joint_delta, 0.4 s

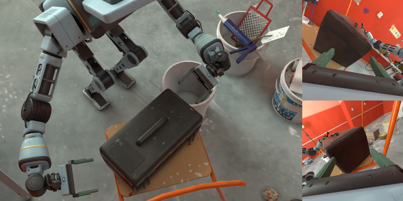R joints 77 54 -3 46 127 -91 103, 613 -528 670, 52 84 -14, 82 -54 -20, 107. L joints 82 14 -25 78 -77 75 -41, 626 16 667, -4 -99 -14, -89 -3 45, 107. Torso joints 132. Camera 1071 -650 1975, -35 34 -87, 71 71 -1

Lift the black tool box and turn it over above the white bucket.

R516489492485494495499497 L499489499485504497486497
